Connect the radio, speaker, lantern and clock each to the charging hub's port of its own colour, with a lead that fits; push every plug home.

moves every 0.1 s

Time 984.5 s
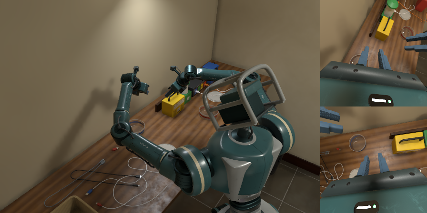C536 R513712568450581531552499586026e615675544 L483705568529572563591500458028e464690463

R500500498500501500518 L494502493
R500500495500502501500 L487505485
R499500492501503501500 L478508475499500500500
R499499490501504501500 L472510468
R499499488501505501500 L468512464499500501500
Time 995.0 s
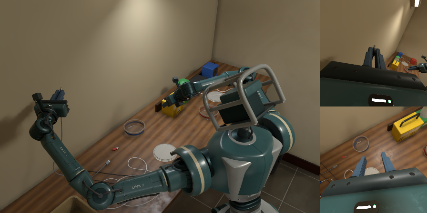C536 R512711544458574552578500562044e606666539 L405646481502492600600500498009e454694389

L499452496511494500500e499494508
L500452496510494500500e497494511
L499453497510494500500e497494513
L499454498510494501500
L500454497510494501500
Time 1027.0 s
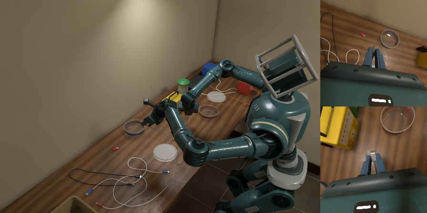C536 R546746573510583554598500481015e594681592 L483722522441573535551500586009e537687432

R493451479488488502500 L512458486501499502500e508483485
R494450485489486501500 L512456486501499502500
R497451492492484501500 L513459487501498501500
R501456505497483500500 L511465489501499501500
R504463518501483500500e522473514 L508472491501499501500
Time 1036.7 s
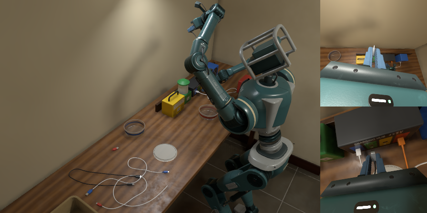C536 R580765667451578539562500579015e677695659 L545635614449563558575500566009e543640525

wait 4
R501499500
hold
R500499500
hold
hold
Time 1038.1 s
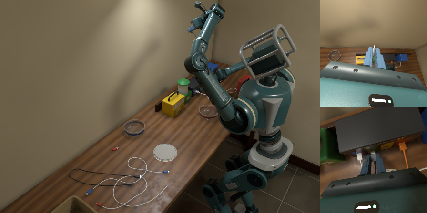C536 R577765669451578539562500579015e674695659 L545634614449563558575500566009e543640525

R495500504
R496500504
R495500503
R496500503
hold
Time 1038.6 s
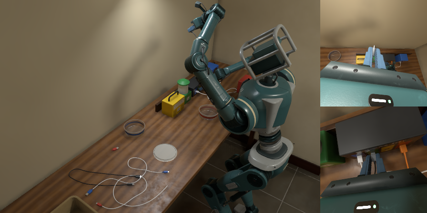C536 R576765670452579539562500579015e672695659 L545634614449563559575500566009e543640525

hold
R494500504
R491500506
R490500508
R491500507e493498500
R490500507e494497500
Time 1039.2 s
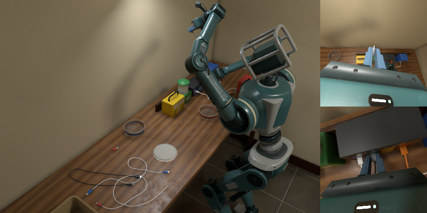C536 R575765671452579538562499579015e671695659 L545634614449563559575500566009e543640525

L497502502500500499500
hold
R491499507
hold
R493500505
R496500503
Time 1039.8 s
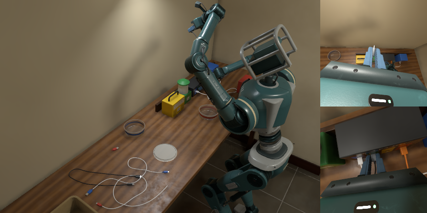C536 R575765671453580538562499579015e670694659 L545634614449563559575500566009e543640525

R498500501
R500500499
R500500499
hold
hold
R500500499500500500514
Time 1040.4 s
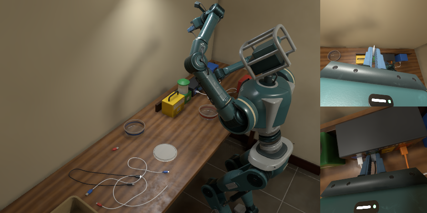C536 R575765671451578539562500579015e672695659 L544635614449563559575500566009e543640525

R501500499500500500513
hold
hold
R501495500
R503485498499499500500
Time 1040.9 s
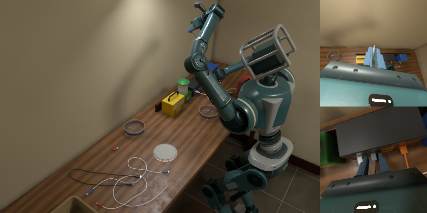C536 R575764670451578539562500579028e672695659 L544635614449563559575500566009e543640525

R504472496499498500500
R505460495e513481498
R506452495500499500500e514479497
R506447495e513479496
R506445495e513480496
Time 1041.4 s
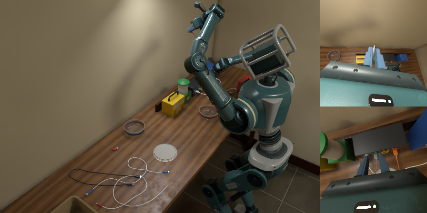C536 R578742668450578538560500580028e679685658 L544635614449563559575500566009e543640525

R506446495e509480495
R505447495 L500501500500499500500
R504449495499498500500 L502503501
R499461496500494500500 L507512505499498499500
R490478497500487501500 L515527511498496498500
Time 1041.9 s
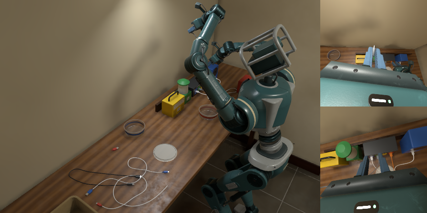C536 R580715665449578536557500582028e683677656 L546637615449564558574499567009e543640526

R484490498500483501500 L520536516497495497500
R483493499500482501500 L522539517496495497500
R483492498501481501500 L522539515496494497500
R483492497501481501500 L521539515497494497500
R483492497500481501500 L520540515497495497500
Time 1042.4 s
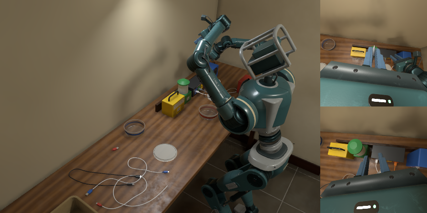C536 R571710664439577516526500597028e680678656 L557657623446569548567500575009e547644537

R484492497500482501500e489499501 L518541513497496497500
R484492497500482501500 L516542511498496497500
R485492497501481501500 L514544509499496498500
R485493497500481502500 L511546507499497499500
R485492497500481502500 L508548506499499499500
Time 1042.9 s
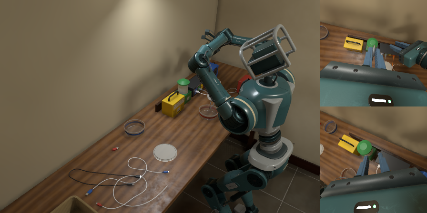C536 R563706662436576494491500600028e672679657 L565681629446573542561500579009e549651547

R485492497500482501500 L505550504499499499500
R485492497500482501500 L503552502
R485492497500481501500 L501552501
R486493497500481501500 L500553500
R486493497500482501500 L500553499e495519508
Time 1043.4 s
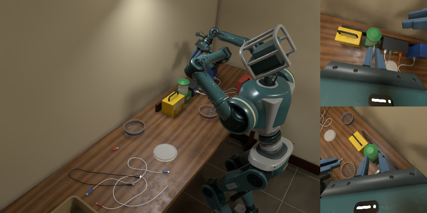C536 R555702661440575473460501592028e658680657 L566706630446574541560500580009e545662552

R487493498500483501500 L501550500
R489494498500486501500 L501541500
R492496498500490501500 L500530500
R496498499500494500500 L500517499
R499499500
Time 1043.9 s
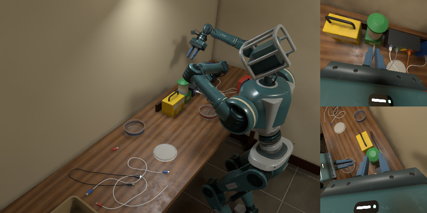C536 R550699659448574458438501578028e644680653 L566728630446574541560500580009e544670556

L500501500
hold
hold
R497506496500500500492 L500510500
R492513490 L499521501
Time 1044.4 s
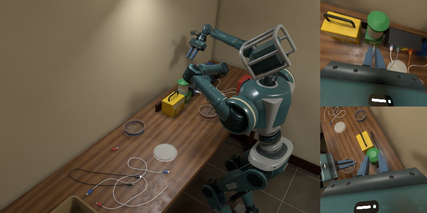C536 R549700658449575458437501578021e644680653 L566732630446574541560500580009e544671556

R487522484 L498534502
R484527479500501501500 L497544502
R482531477 L497550502
R483534478 L495551503
R488540485501500500500e497514501 L489545508500501500500e502524506
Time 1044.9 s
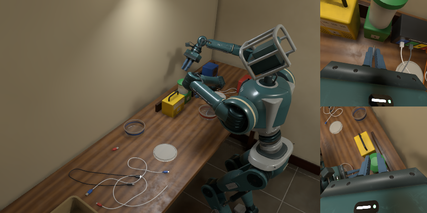C536 R540717647448574458438500578020e642687654 L564757632446574541560500580009e544685561

R494543492e499517502 L483536512
R498536498e503515501 L485522511
R500527500 L489509508
R500518500 L492500506
R500514500 L494497505
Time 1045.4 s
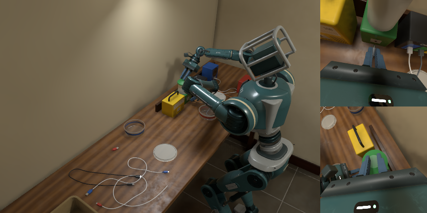C536 R539731646447574459438499578020e643694655 L558765637447574541561500579009e544691561

R500512500
hold
hold
hold
L497501503
L494501506
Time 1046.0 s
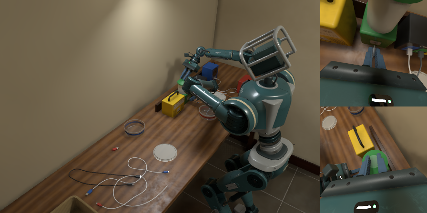C536 R539731646446573458438499578020e643695655 L557764638447574541561500579009e544692561

L494501506
L495501504
L495501504
L495501504
L496501503
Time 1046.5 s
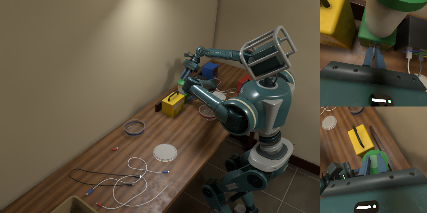C536 R539731646446573458438499578020e643695655 L555764640447574541561500579009e544692561

hold
R500512500
hold
L496501502
L493501504
L491501506
L489501508
L488501509
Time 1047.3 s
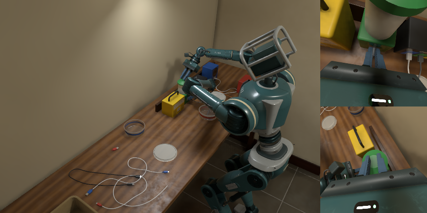C536 R539731646446573458438499578020e643695655 L554764640447575540561500579009e544693561

L490501507
hold
hold
L493501505
L496501503
L498501501
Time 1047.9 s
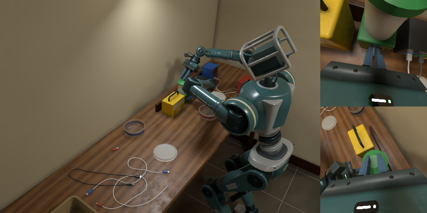C536 R539731646446573458438499578020e643695655 L554764641447575540561500579009e544693561

L500501500
hold
hold
L500501500499500500517
hold
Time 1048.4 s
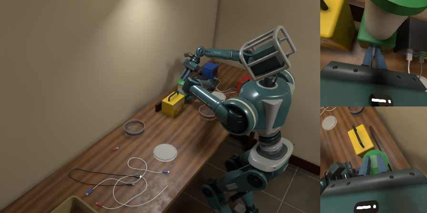C536 R539731646446573458438499578020e643695655 L554765640447574541561500579017e544693561

hold
L500500501
R500506500 L501496500
R500496500 L503488498
R502484502 L504476497
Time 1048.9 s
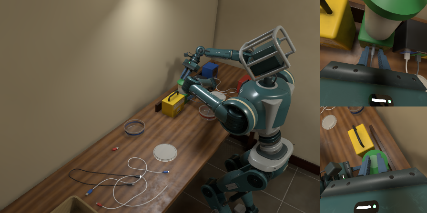C536 R539730646448574458438500578020e643694655 L555761640447574540561500579026e544691561

R505471505 L506463495
R509469510 L507453495
R511473514 L507448495500500499500e499467491
R512476516 L507446496
R513477516 L507445495
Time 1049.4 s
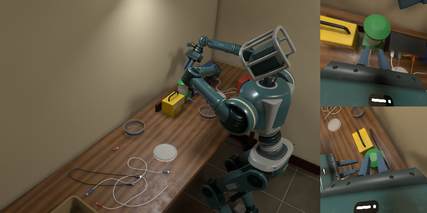C536 R545715653448575459438499578020e645688655 L559734637447575541561500579026e543676557

R513478516 L507447495
R513479515 L506449496
R510482512 L505457497
R507487509 L503470497
R504493505 L501482499
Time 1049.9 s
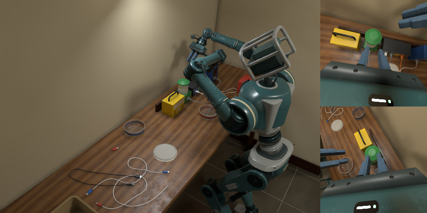C536 R550706659448575459438499578020e647683655 L561712635447575540561500579026e545664553

L500493500
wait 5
R500501500
hold
hold
hold
B500502502
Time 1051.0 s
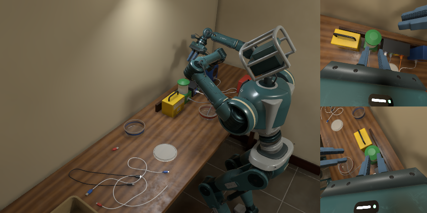C536 R550706660448575459438499578020e647683655 L561711635447575540561500579026e545664552

B500505507
B500511515
B500517523
R498500499 L499500499 B500522530
B499526536
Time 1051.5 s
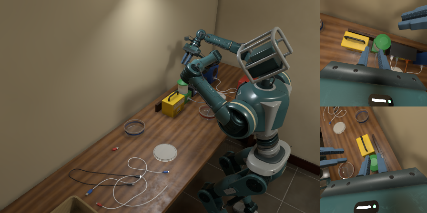C536 R537706648450575455433499574020e634683650 L550711624444575537555500583026e539664541

B499530541
R500500499 B499533544
B500535546
B500536548
B499536548
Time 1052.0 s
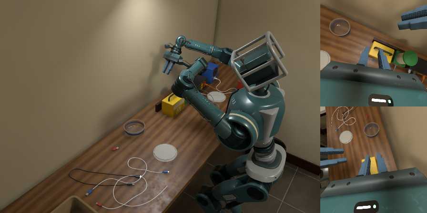C536 R507706616459575448421500561020e602683634 L524711594439575527541500591026e527664510

B499534547
B499532544
B499529540
B499526535
B500521529
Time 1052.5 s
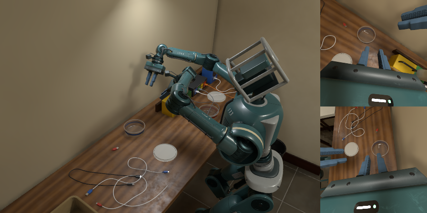C536 R484706580468575442412500548020e576683613 L505711562436575517526500597026e521664480

B500516522
B500510514
B500505507
B502503505
R500500501499500500500 B504507511
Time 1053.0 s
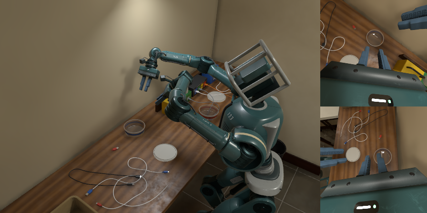C536 R479706569471575440410499544020e568683606 L500711551435575514521500598026e520664470

B507514520
B509521530
B511526538
B513529544
B515533548
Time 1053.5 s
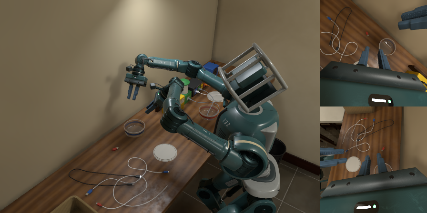C536 R462706543478574437405500533020e546683591 L485711528434575506509500600026e515664450

B516535551
B516536553
B515535553
B514534550
B514531546
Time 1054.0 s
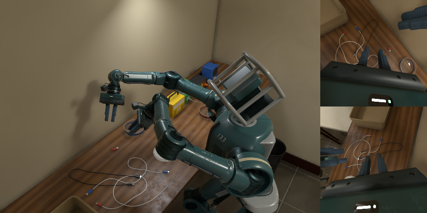C536 R442706496491574434401500513020e515683559 L467711486434575493489500599026e512664415

B513528541
B510523534
B508517526
B505511517
B502505508
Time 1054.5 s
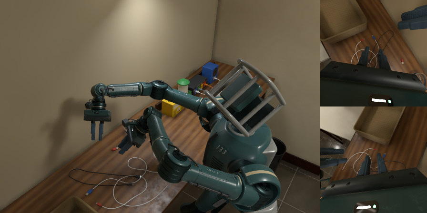C536 R434706466499574433400500502020e500683538 L461711459435575485478500597026e514664394

hold
hold
hold
hold
hold
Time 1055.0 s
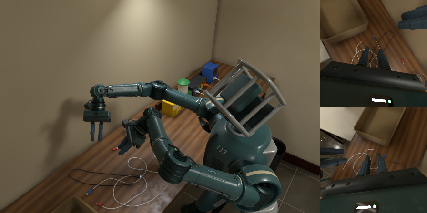C536 R434706465499574433400500501020e500683537 L461711458435575485477500597026e514664394

hold
R503502501501498500524 L502500495500503500518
R506505502503495500500 L505499488500508500500e501494478
R510508504506492500500 L507498480500512500500
R513510505507490501500 L509499475500515500500
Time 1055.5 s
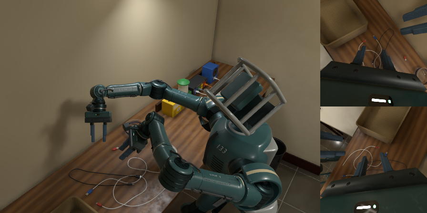C536 R438708467504578438400500493042e499682537 L463710452434574493490501600044e515662385

R514512506508489501500 L511500472500517500500
R514512506508489501500 L511498471501518500500
R515512506508489501500 L512498471501519500500
R514512507508489501500 L512499471500519500500
R514511507508488502500 L512499471500518500500
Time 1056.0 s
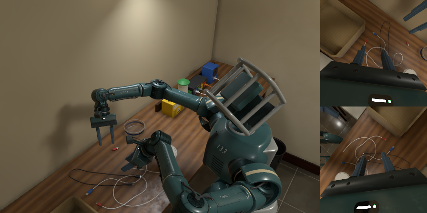C536 R445715470514587452404500472044e500682538 L470710436435574517525500597044e523666357

R514512507508488503500 L512499470500518500500
R514512507507488503500 L512498470500518500500
R513511507507489503500 L513498470500518500500e533513462
R513511507508489503500 L513499470500519500500
R513511506507488503500 L513498470500519500500
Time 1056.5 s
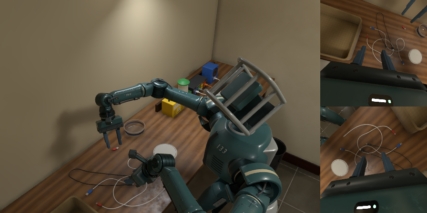C536 R453721474517593468413500451044e500682539 L477709420445574538557500582044e540674334

R513512506507488504500 L513499470500518500500
R513512507507489504500 L513499471500518500500
R513511507507489505500 L514499470500519500500
R513511507506488505500 L514498469500519500500
R513513506505487504500 L514498469499519500500
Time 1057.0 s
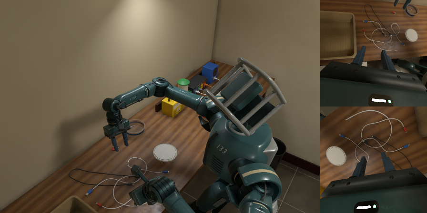C536 R460727478514598483426499433044e502682543 L484708404461574555581499558044e557684323

R512516506504486503500 L513499471499518501500
R511521504500485500500 L510500478500514500500
R510524502497484496500e500510503 L507500485500509500500
R509525500495485492500 L503500493
R507523499494486491500 L501500498
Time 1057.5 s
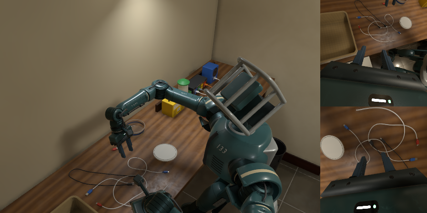C536 R465739479525596485448500415044e502687545 L488707395472574561591500542044e564688320

R506524499494486490500
R506524499494486489500
R507523499495486489500 L500500500500501500500
R507523500496486489500
R506522500496487490500
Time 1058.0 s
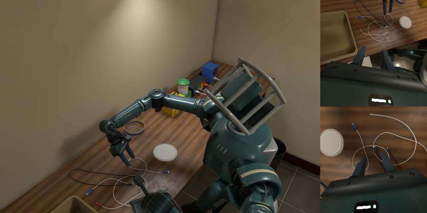C536 R469751479546588486470500405044e499697539 L488707395472574561591500542044e563688320

R505520500497488491500
R504515500498490493500
R503510500499494495500
R502505501500497497500
hold
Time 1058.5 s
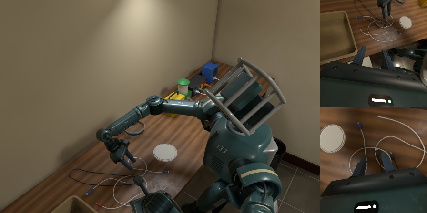C536 R471758479558581491485500401044e497702532 L488707395472574561591500542044e563688320

R500500500
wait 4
R499499501
hold
hold
hold
R505509496500499500500
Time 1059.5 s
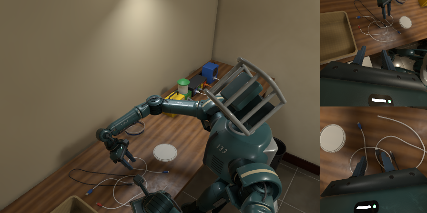C536 R470758479558581491484500401044e497702532 L488707395472574561591500542044e563688320

R510518493500498500500
R512527491501498500500
R511529491501498501500
R508526494
R502518498
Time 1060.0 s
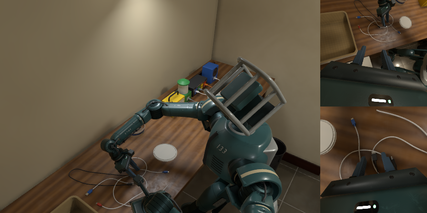C536 R475769475558581493488501401044e497708530 L488707395472574561591500542044e563688320

R500509500
R500503500
hold
hold
R500502500
R500504500
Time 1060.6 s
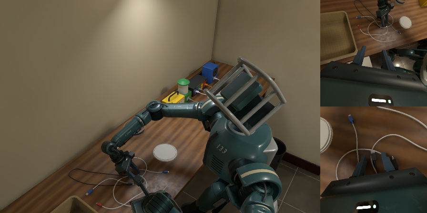C536 R476773475557582493488500401044e497710530 L488707395472574561591500542044e563688320

hold
hold
hold
R501501499499500500460
R501500499499500500460
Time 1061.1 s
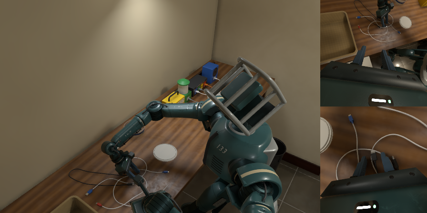C536 R476773475558581493488500401037e497710530 L488707395472574561591500542044e563688320

R501500498499500500460
hold
hold
hold
R498490500
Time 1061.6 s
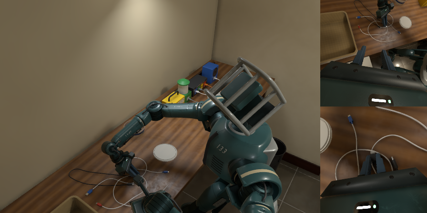C536 R476773475558581493488500401015e497710530 L488707395472574561591500542044e563688320

R495478501e497486500
R491464500500501500500
R488457498500504499500
R488461493500510499500
R489472488500515498500
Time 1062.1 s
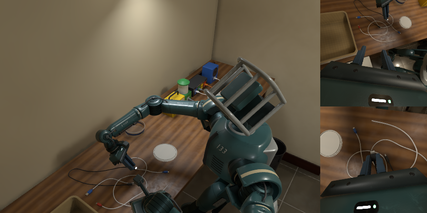C536 R471755474557581489480500402015e496701530 L488707395472574561591500542044e563688320

R490480486499518498500
R491485485499518499500
R491486486499518499500
R490486486499519499500
R489486486499519499500
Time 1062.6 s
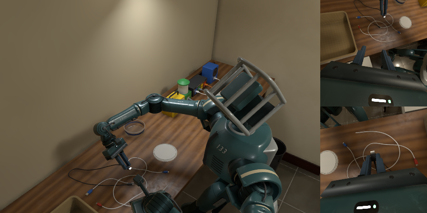C536 R466746466552579469448500414015e496699531 L488707395472574561591500542044e563688320

R490486486499518499500
R490486486499518499500
R490486486499519499500
R490487486499519499500
R490487486499518499500e502492506
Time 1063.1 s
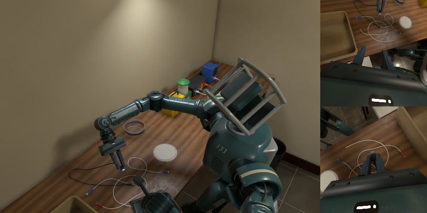C536 R460739458539578451422500438015e497697534 L488707395472574561591500542044e563688320

R489486487499518499500e503491506
R489486487498519499500e501492505
R489487487498518499500 Le501499500
R489485487499518500500
R489485487499519500500
